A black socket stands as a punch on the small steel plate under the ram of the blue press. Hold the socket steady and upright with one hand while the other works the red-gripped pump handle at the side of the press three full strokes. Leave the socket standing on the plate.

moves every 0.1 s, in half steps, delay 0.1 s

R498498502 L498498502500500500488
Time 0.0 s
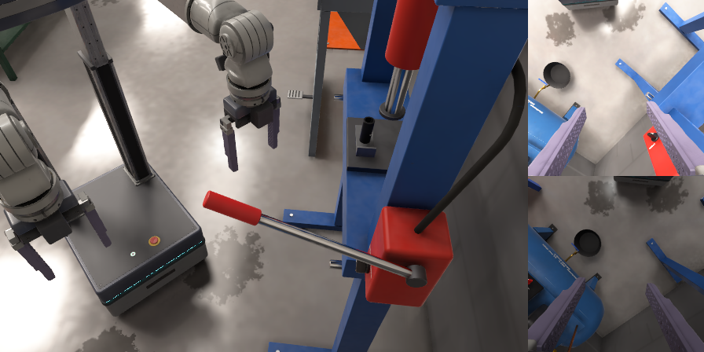C550 R425647331500600500579500561080e410584351 L493647383500600500579500561080e477584403

R509498511498496500500 L505498512500498498500
R526498526498492500500 L514498529498494496500
R551496548496484500500 L526496554498488494500
R570496565492478499500 L537496577497482492500
R583496576490474497500 L544496591497478490500
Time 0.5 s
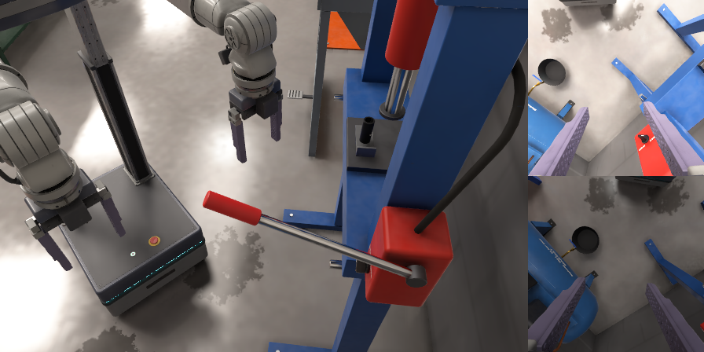C550 R434647339500600497573502568080e418584360 L498647392504600499574498567068e479584412

R585496578490472497500 L544496593497478488500
R585496578490472499500 L544494593499478488500
R583496578490472499500 L542494593499478488500
R585496578490470499500 L540494595497478488500
R585494578490470497500 L540492595497478486500
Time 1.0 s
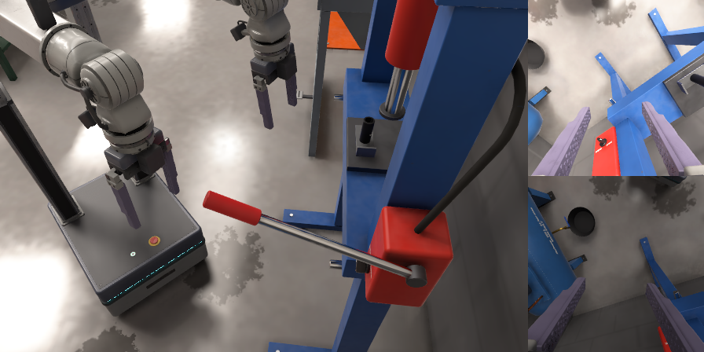C550 R456647359503599489554508584080e434584381 L509647416514599498560493580068e481584434

R585494578488470497500 L538492595497476486500
R585492576488472497500 L536492595497476488500
R589492574486472497500 L536492597497478488500
R589492572486470497500 L534490597499478486500
R589490572486470495500 L534490597499478484500
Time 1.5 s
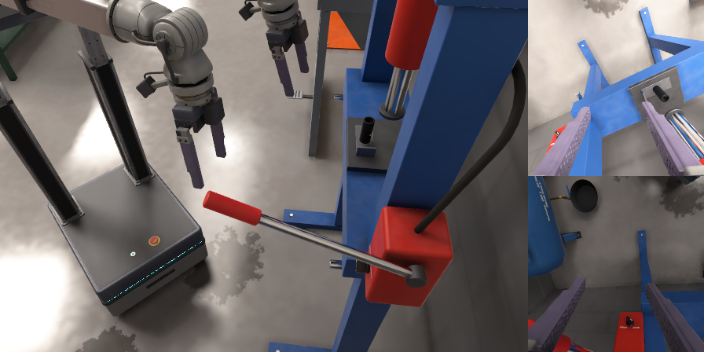C550 R478645378509597479531517593080e451584403 L518645440525597500541489590068e482584455

R589490570484472495500 L530488596499478486500
R591488570484472493500 L529488598497476486500
R594486567484472493500 L527486598497476486500
R586486560486474493500 L524486590499480486500
R577486551486478493500 L519486579499482486500
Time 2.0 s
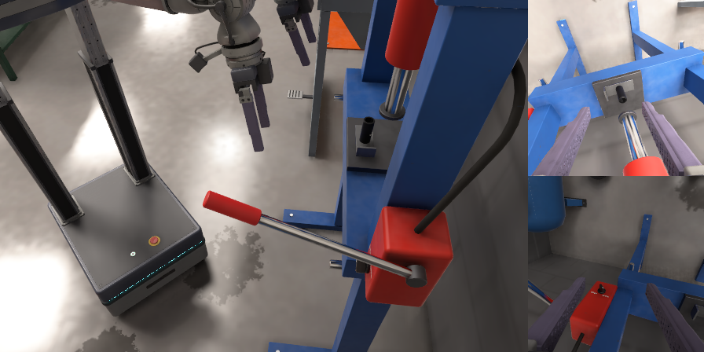C550 R502643395519593470509529595080e466584422 L526643464537593504522488597068e481584474

R559488540490482493500 L514488563499486490500
R544490529492486495500 L509490547501488492500
R527492518 L504492526
R512494507498496498500 L499496510500496498500
hold
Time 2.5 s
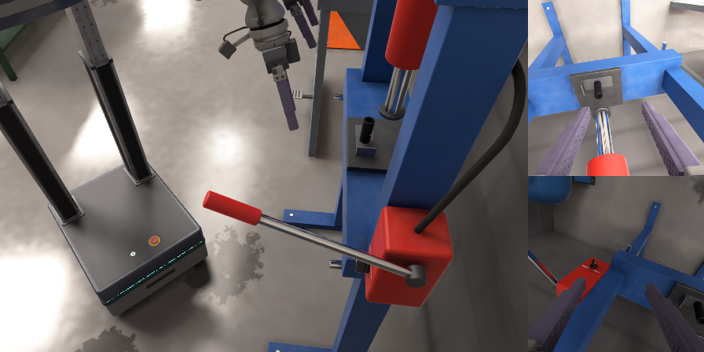C550 R512641402526591467500534594080e472584430 L528641475541591507513487598068e480584481

hold
hold
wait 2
R494498498
L496496498
hold
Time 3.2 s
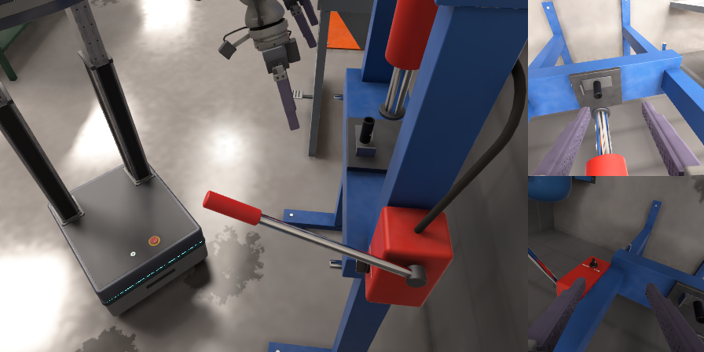C550 R512641402526591467500534594080e471584430 L528641475541591507512487598068e480584481

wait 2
L496500500
R496504500e500508502 L496504500e498508502
R496512500e500516502 L498512500e498516502
R498522500e500526502 L498522500e498526502
R498530498e500532500 L498528500e498532500
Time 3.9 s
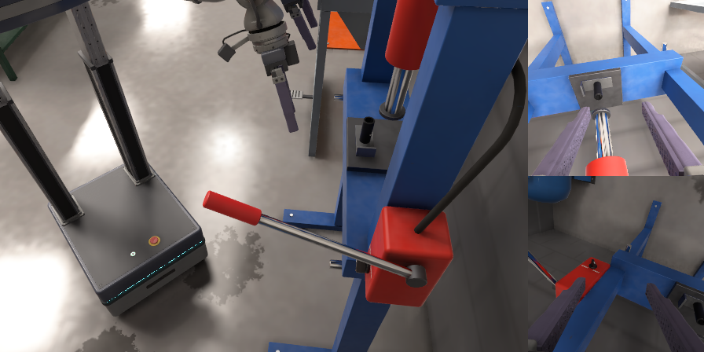C550 R512644402526591467500534594080e471587430 L528644474541591507512487598068e479587481

R498536498e500540500 L498536500e498540502
R498544500e502542500 L498544500e502542500
R498550500e502546498 L498550500e504546500
R498558500e504548496 L498556500e506548500
R498558498e504548494 L498558500e506548500
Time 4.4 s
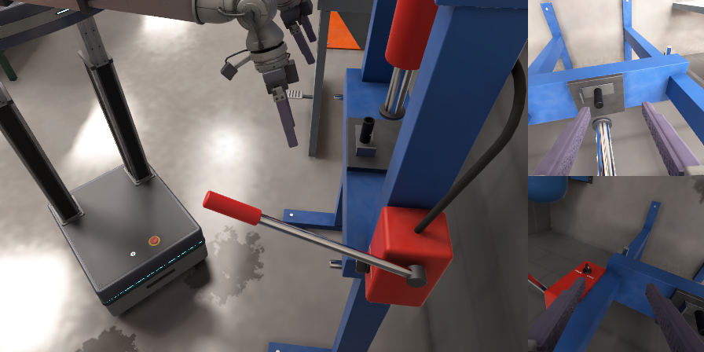C550 R512655402525591468500534594080e472598429 L528655475541591507512487598068e480598481

R498556500e502548498 L496556498e502548500
R496556500e500548500 L496556500e500548500
R496554500e500548500 L496554500e500548500
R498552500e500546500 L498552500e500546500
R498556500e502548500 L498556498e500548500
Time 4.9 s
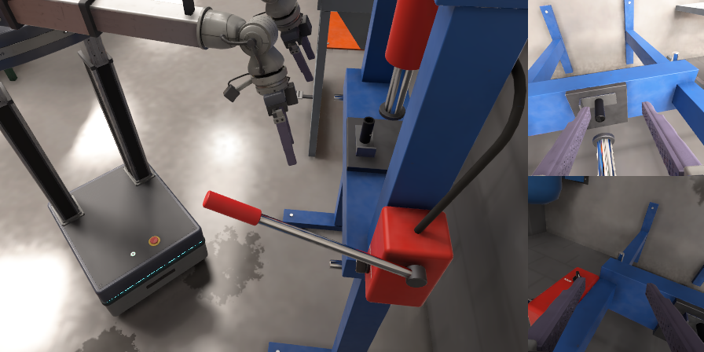C550 R512668402525591468500533594080e472611429 L528668475540591506512488598068e480611481

R498556500e502548500 L498556500e502548500
R498556498e502548498 L498556500e502548500
R498556500e502548500 L498556500e500548502
R498552500e500548502 L498552500e498548500
R498554500e500548502 L498552500e498548500
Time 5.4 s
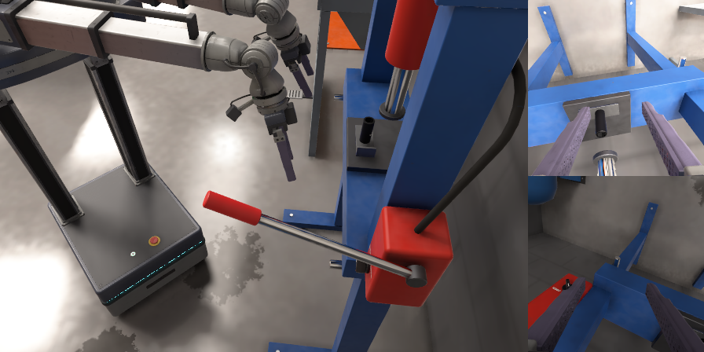C550 R512680402525591468500533594080e472623429 L528681475540592506512488598068e480623481

R498554500e500548500 L496554500e498548500
R498556500e502548500 L498554498e500548500
R498556500e500548500 L498556498e502548500
R498554500e500546500 L498554500e502546500
R496554500e500548500 L498554500e500548502
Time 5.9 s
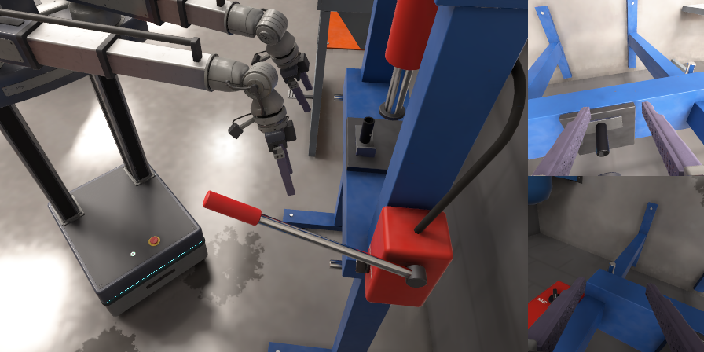C550 R512693402525591468500533594080e472635429 L528693474540592506512488598068e480635481

R496554500e500548500 L498554500e500548502
R498554498e500548500 L498552500e500548500
R498554498e502546498 L498554500e500546502
R498552500e502548500 L498552500e500548500
R498554500e500548502 L498554500e500548500
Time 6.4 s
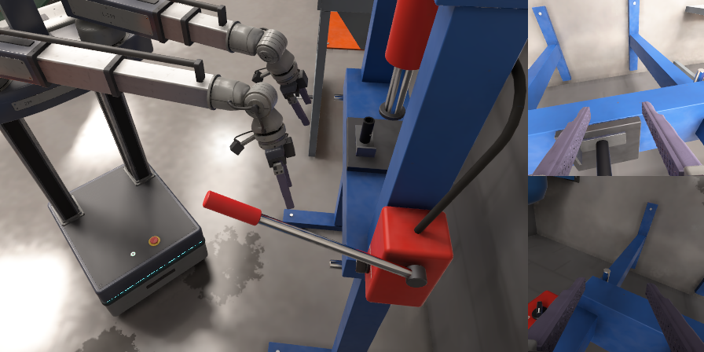C550 R512705402525591468500533594080e472648429 L528705475540591506512488598068e480648481

R498556500e502548500 L498556500e500548500
R498554500e502548500 L498554500e500548500
R498554500e502548500 L498554500e500548500
R498554500e502548500 L498554500e500548500
R498554500e502548500 L498554500e500548500
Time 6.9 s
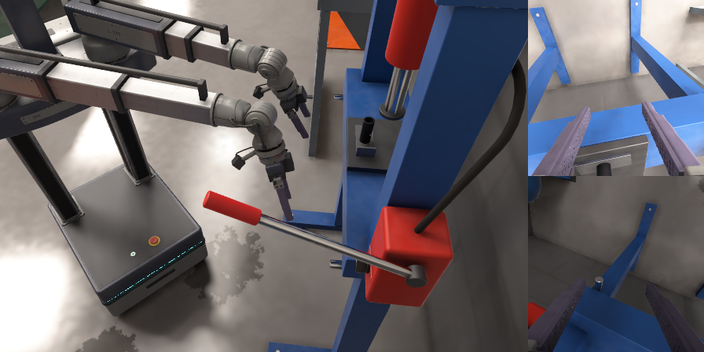C550 R512718402525591468500533594080e472660429 L528718475540591506512488598068e480660481

R498550500e500548502 L498550500e498548500
R498544500e498548506 L498544500e492548499
R498534500e496540506 L498534498e492540499
R498524500e498528504 L498524498e496528500
R498512500e500516502 L498512500e498516500
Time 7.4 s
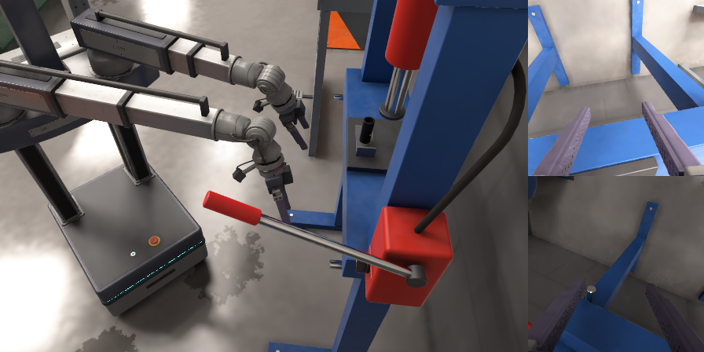C550 R512728402526591467500534594080e471671430 L528728474541591507512487598068e479671481

R498504500e500508500 Le498508502
Re500502500
hold
hold
R493494487492500501500 L504496496498500496500
R488488473484502505500 L513494493498502494500
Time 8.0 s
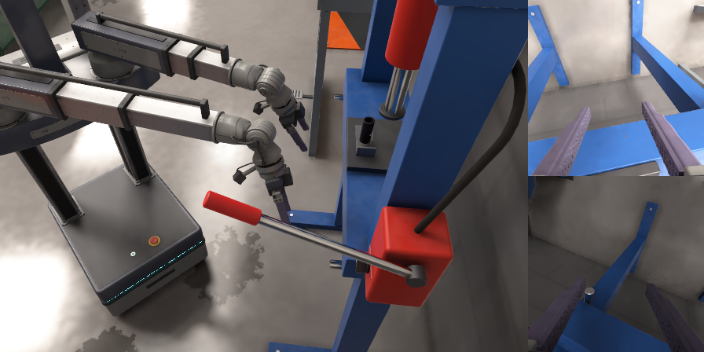C550 R511729401526590465500536593080e471672430 L528729474542590506512487598068e479672481

R483478457471502508500 L519490491497502490500
R478468446465502512500 L523486490497500488500
R476460442461500513500 L523484490497500488500
R474454440461500513500 L523482490495502488500
R476450442461502513500 L519482491495502486500
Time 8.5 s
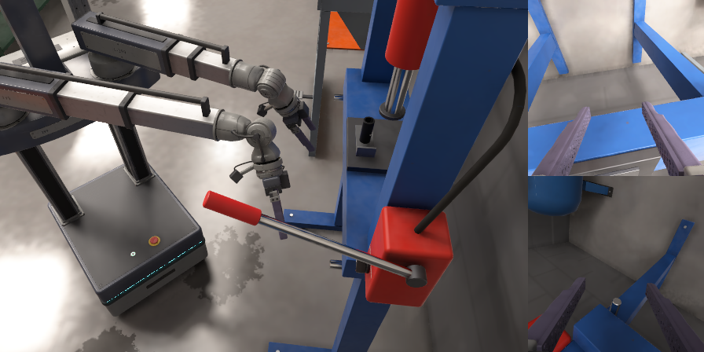C550 R507722388517578440496561579080e471672432 L534726472550586503512489599068e480672481

R476444442461502513500 L517482493497502486500
R478438444459502513500 L517482491497502486500
R476434446461502513500 L517480491497502486500
R475430450461502513500 L515478491495502486500
R477426452461502513500 L515478493495502488500
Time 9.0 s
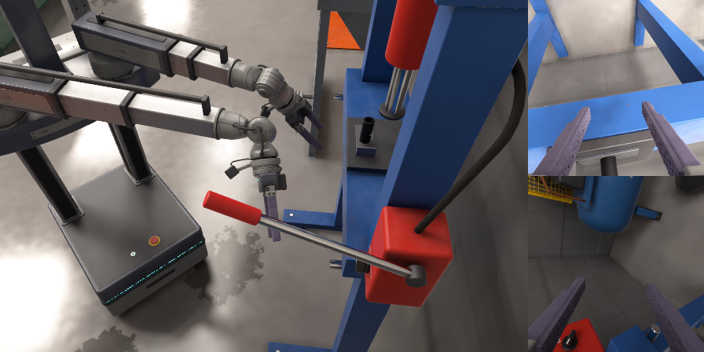C550 R501707374508555417489583554080e472672433 L539722470560580500513491599068e478672481

R477422454459504513500 L515478493497502488500
R479420456459504513500 L515478493497502486500
R479418460459504513500 L513478491497502486500
R478414464459504513500 L515478491495504486500
R480412469459504513500 L515478491495504488500
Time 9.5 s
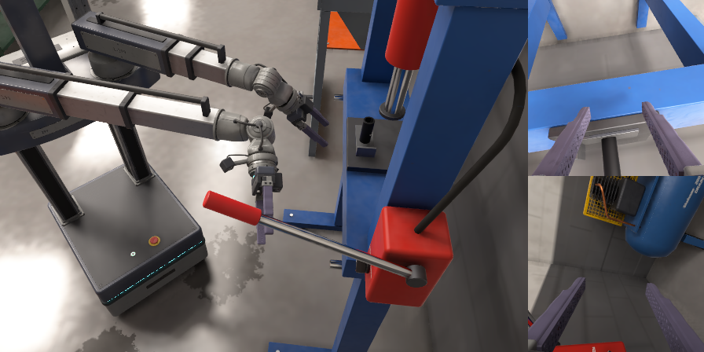C550 R496688364501524403479595524080e471672432 L543718468569572496514493599068e477672482

R480412471461504513500 L515476491495502488500
R482410475461506513500 L515474489497502488500
R482408477461506513500 L515474487497502488500
R483410481459506513500 L517476487495504488500
R481410483459506513500 L521476485493504487500
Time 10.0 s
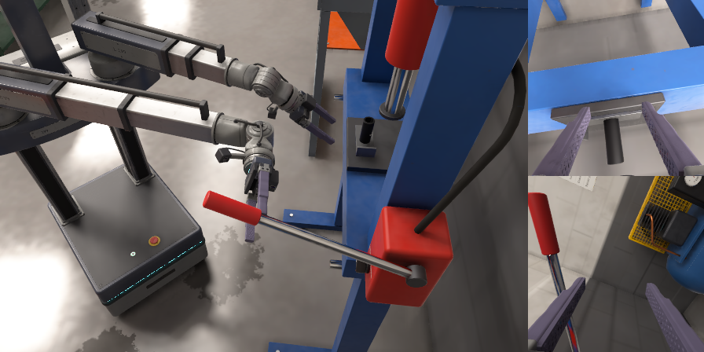C550 R492666358496490401468594492080e471672428 L547712465576564491515495599068e477672482

R483412487461506513500 L525476484493502487500
R485416489461504513500 L529480484495500490500
R486424493465504512500 L529486484494500494500
R488436495469504510500 L525492488
R490450497475504508500 L521496491496498500500
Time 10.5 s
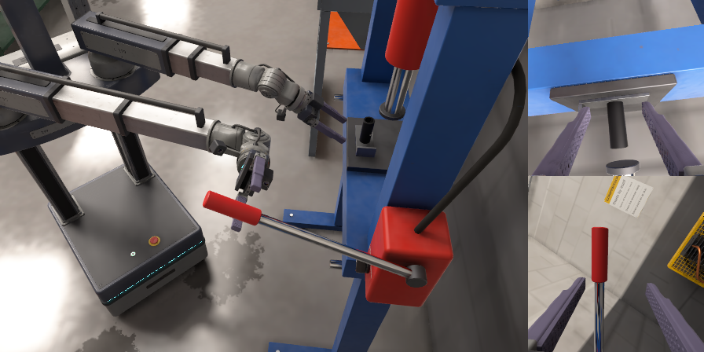C550 R489648355494460408458584466080e469672421 L554709462580559488516499599068e481672480

R494464500483504507500 L514498495
R496480500490502503500
L500496498
R496496500
hold
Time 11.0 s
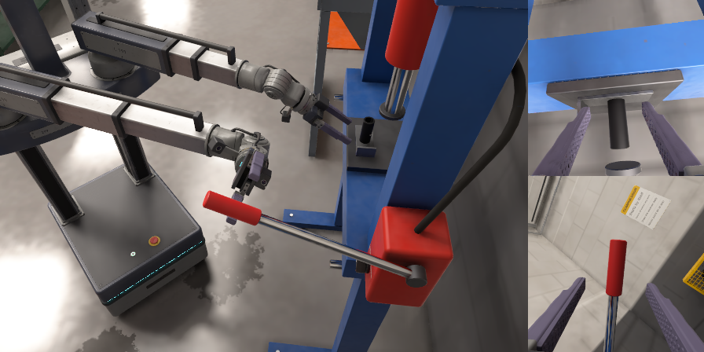C550 R488643355494453412454580460080e468672419 L557709461580559488515500599068e484672479

hold
hold
hold
L498496502
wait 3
R497492486496498500490 L510496497500500500494
R498482472492496499500 L526496496
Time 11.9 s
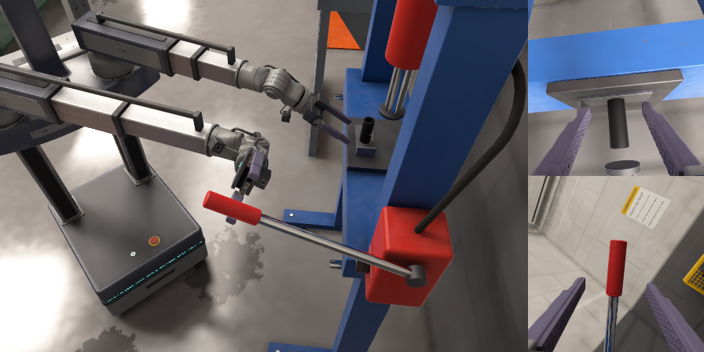C550 R488643355495452412455580460080e468672418 L557709461580558488515500599068e484672479

R497472454486492501500 L545496493
R500464446482490503500 L553496492
R497464450482490503482 L549496491498500498492
R499468460484492503476 L539496493498500498482
R498476472488494503500 L526496494
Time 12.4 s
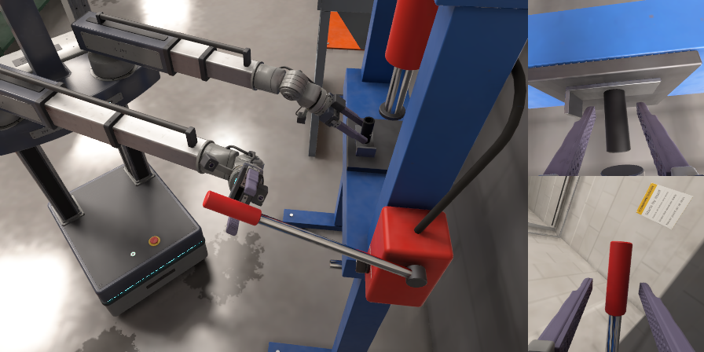C550 R488636343501441419457572446052e465672404 L569709459581558487515500599045e495672478

R497482482492496501500 L518496497
R497490490 L508496499
L502496500
hold
R496496502500500500460 L498496500500500500460
R498496502500500500460 L498498500500500500460
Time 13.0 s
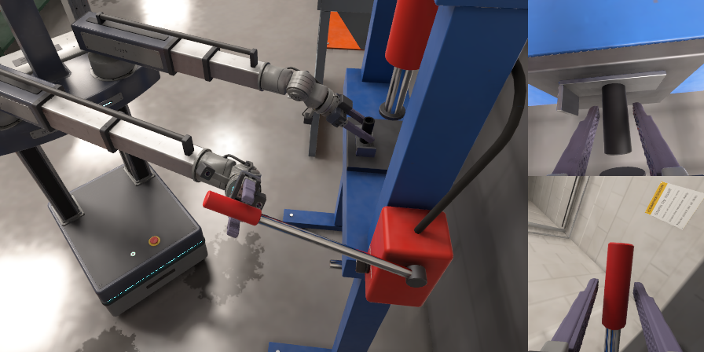C550 R489634340503438422457570443046e464672401 L572709459581558487515500599044e498672477

R498498500500500500460 L498498500500500500460
R498498500
R496498500500500500461 L498496500500500500462
hold
hold
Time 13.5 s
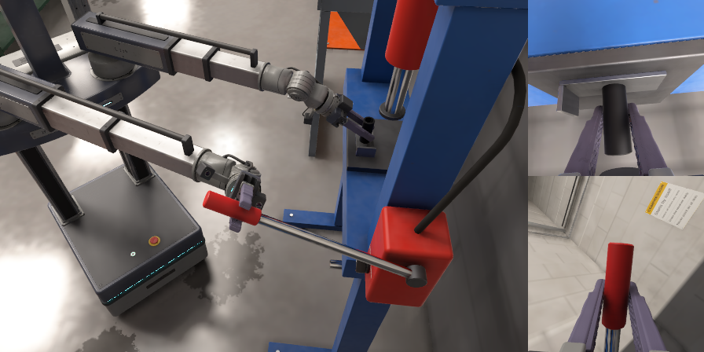C550 R489634340503438422457570443027e464672401 L572709459581558487515500599030e498672477

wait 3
R490508499506502494504 L498498500500500500504
R484522499515506489500
R474542500525512482500 L498500500500500502500
R468560500532514476500
R466568498534514474500
R468572498534512472500
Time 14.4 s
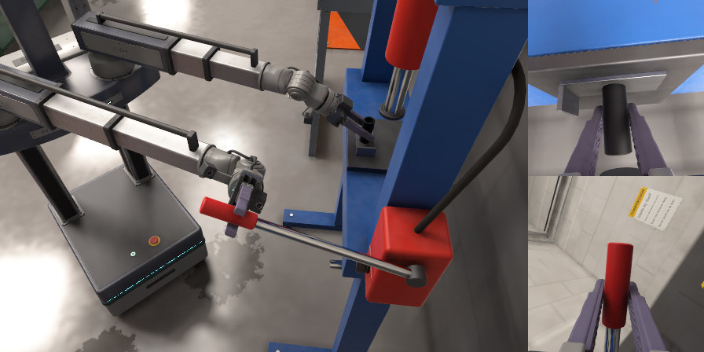C550 R485641341491450414461581456028e468672406 L572709459580558487515501599030e498672477

R468576496534510470500 L498502500502500502500
R470580494534508470500
R474582494534506470500
R476586492534506470500
R479592491536506468500
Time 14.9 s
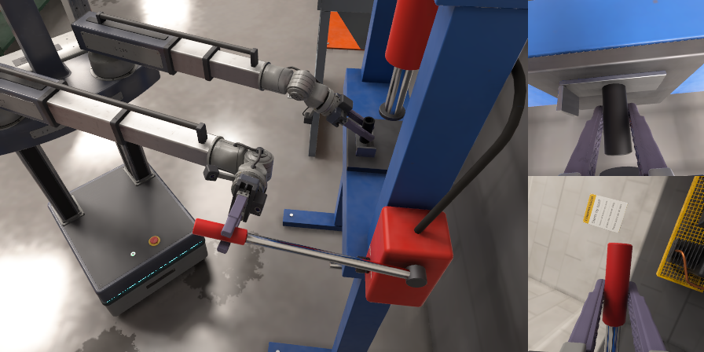C550 R480657341476476406478596481027e472672410 L572709459580558487516500599030e499672477

R483594489536504468500
R487598489536502466500
R491598487536500468500
R495598486538500469504
R499598486538498467500 L500502496
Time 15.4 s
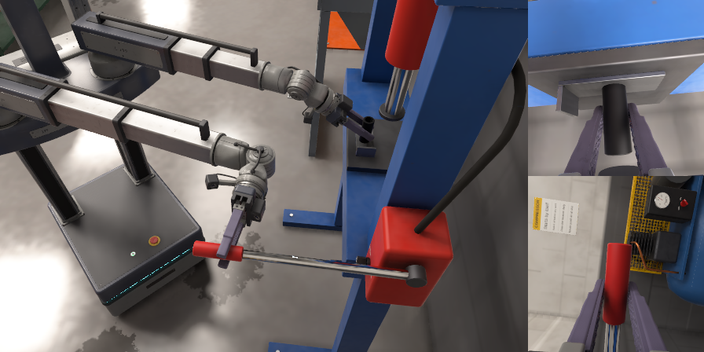C550 R478676342472506404500600506028e472672411 L572709459580558487516500599030e499672477

R503594486536496468500
R507592488536494468500
R511590489536494470504
R515586491536494470500
R517580491536494474500
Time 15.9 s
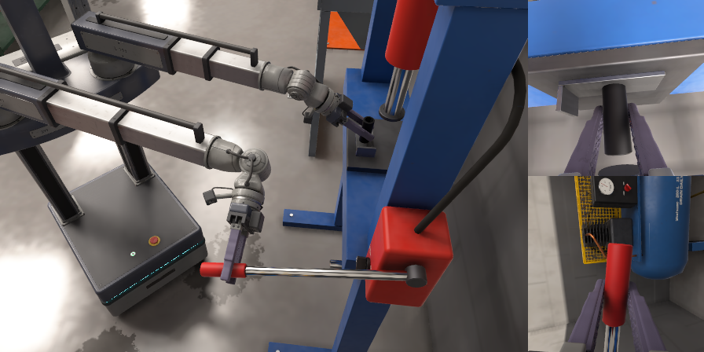C550 R479695342480536409522592532027e469672408 L572709459580559487515500599030e499672477

R517570493532492476500
R515554493525492482500
R512542495521494485500
R508534495517496489500
R506526494513498493500
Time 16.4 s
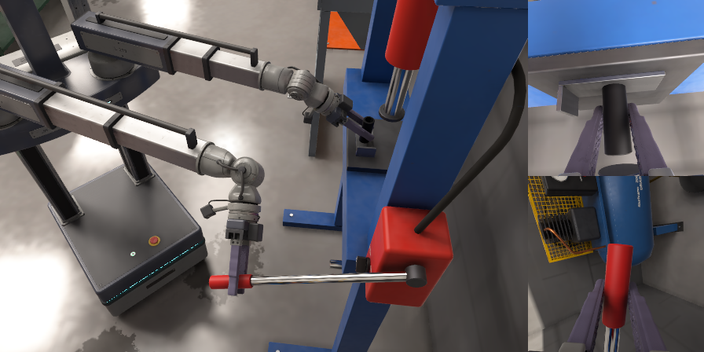C550 R482706341491554416532581549027e466672404 L572709459580559487515500599030e499672477

R506520494510498495500
R504518494
hold
hold
R502512496506500498500
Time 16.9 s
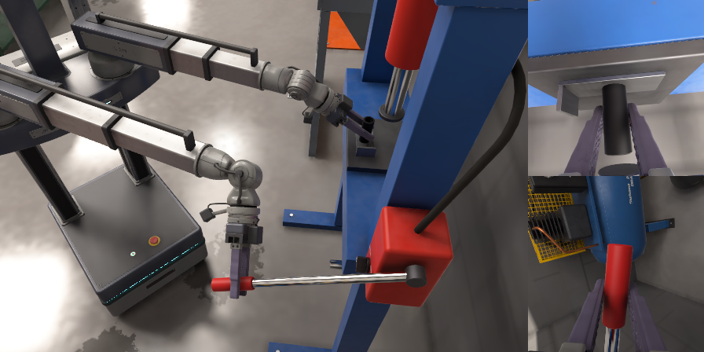C550 R483707341493557418533579552027e465672403 L572709459580559487515500599030e499672477

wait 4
L503504492
hold
hold
hold
R496496496498502504500 L504504494500500502500
R490476495487506511500
R484456495479510519500
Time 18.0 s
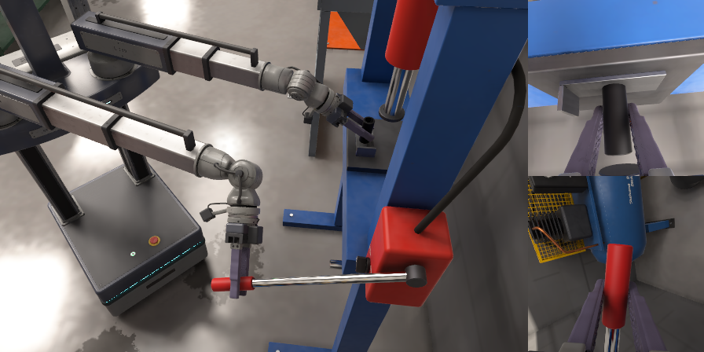C550 R482706341491554417532581549027e466672404 L572709459580559488515500599030e499672476

R482444495472510522500
R482438497472510524500
R484432499470508524500
R488430499470506524500
R490426501470506526500
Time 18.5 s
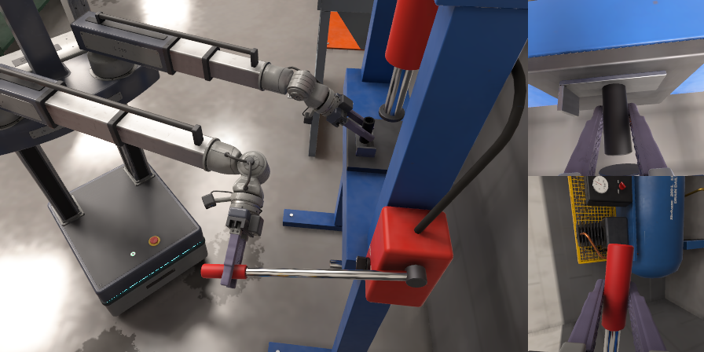C550 R478690340477528407516595525027e470672408 L572709459580559488515500599030e499672476

R494422504468504526500
R496416504468502528500
R502414504468500528500
R506414506468498528500
R510414507468496528500
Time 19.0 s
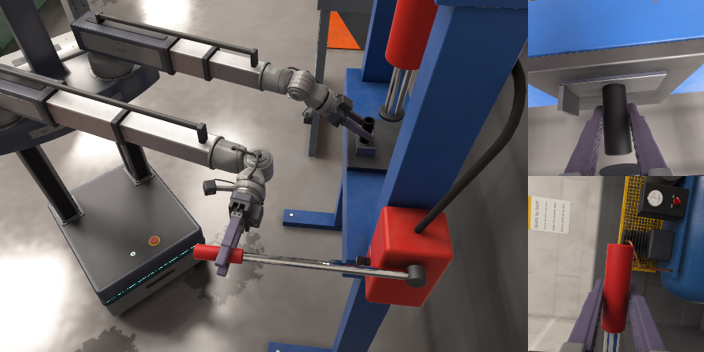C550 R477671339472498404493600500027e472672409 L572709459580559488515500599030e499672476

R514414507466494528500
R518416505466494528500
R520418505466492528500 L502502494
R522424503468492526500
R524426504466490526500 L502502496
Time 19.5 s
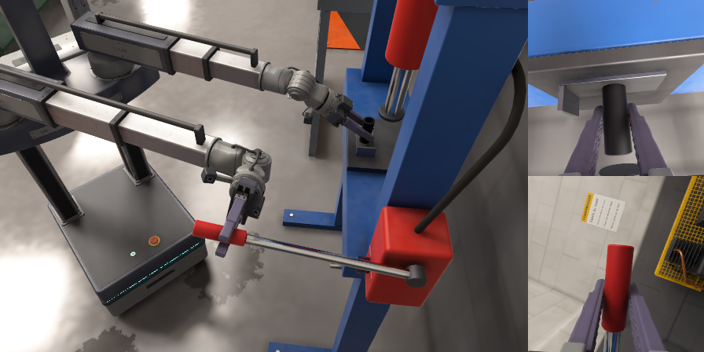C550 R481651340481467408471592473027e470672407 L572709459580559488515500599030e499672476

R528426504466486526500 L502502496500500500500
R528432502466484526500 L502500496
R524444502471486520500 L502498498
R516462501479490513500 L500498498500502498500
R502488498494498502500 L500498498500502500500
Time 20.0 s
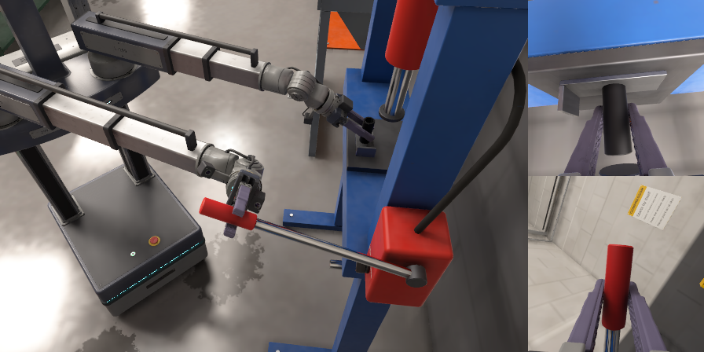C550 R487636341499443418458575448027e465672403 L572709458580559488515500599030e499672476

R490514497509504493500 L502500498
R478538497521508483500 L502502496500500502500
R472558496530512476500
R468570496534512472500
R468576496534512472500
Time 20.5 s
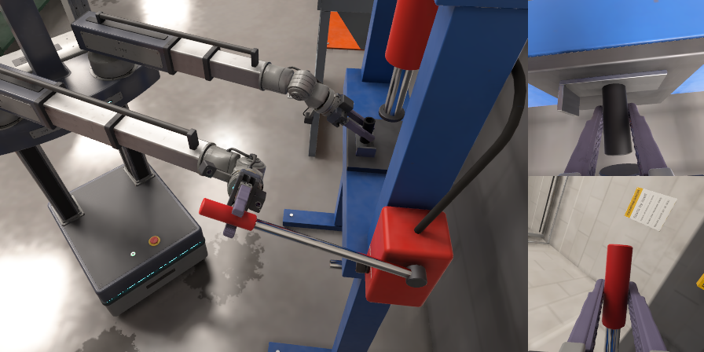C550 R484642341489452413463583459028e469672406 L572709458580559487516500599030e499672476

R472580494534510472500
R474582492534508470500
R477586490534506468500
R481588489534504470500 L502504496
R483596489536504468500
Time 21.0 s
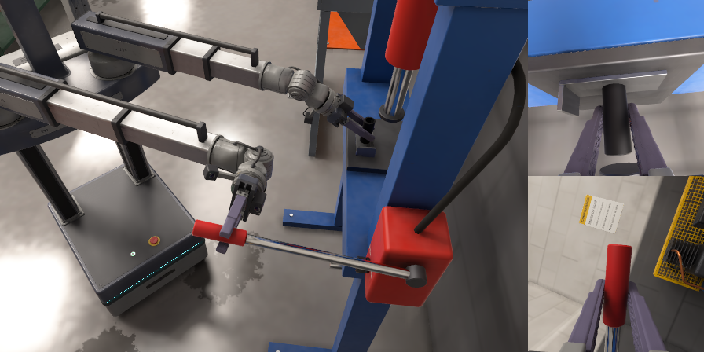C550 R479658342475478406480596483027e472672410 L572709458580559487516500599030e499672476

R485600487536502468500
R491600485536502466500
R495600486538500467504
R499600484538498469500
R503598486538496469500
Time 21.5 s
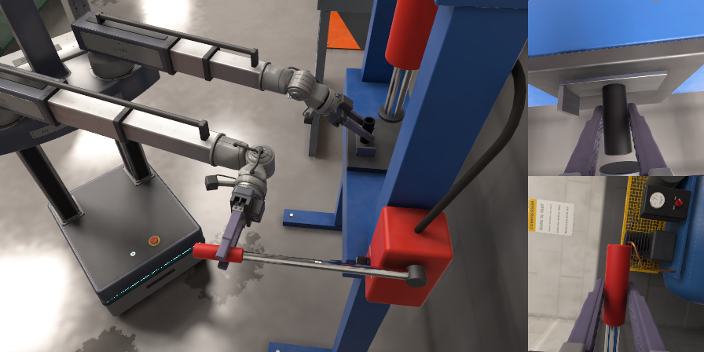C550 R477678342472509405503600508028e472672411 L572709458580558487516500599030e499672476

R507596486538496469500
R511592489538494469500 L502504494
R515588489536494470504
R519584491536492472500
R519580491536492474500 L502506494500500502500
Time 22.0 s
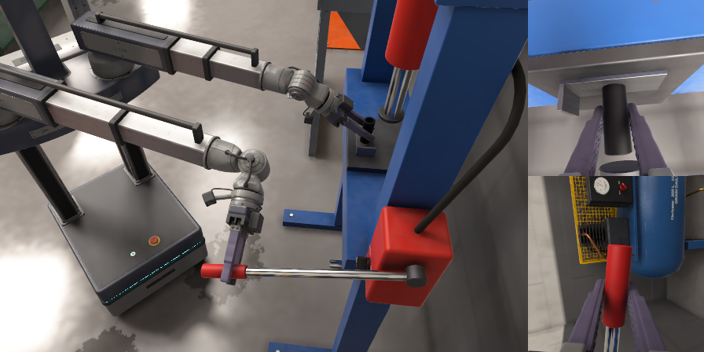C550 R479696342481539410524591534027e468672407 L572709458580559487516500599030e499672476

R519566493532492478500
R517552493525494482500
R512540495519496487500
R510528495513496491500
R508522497511498493500
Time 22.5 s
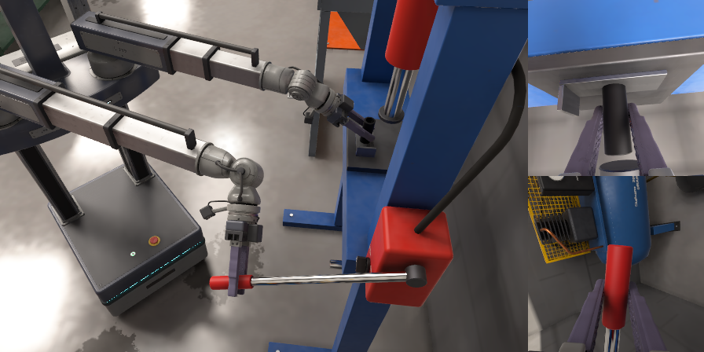C550 R482706341491555417532580550027e466672404 L572709458580559487516500599030e500672476

R506518496
hold
hold
R498496496498502504500
R492478495487506511500
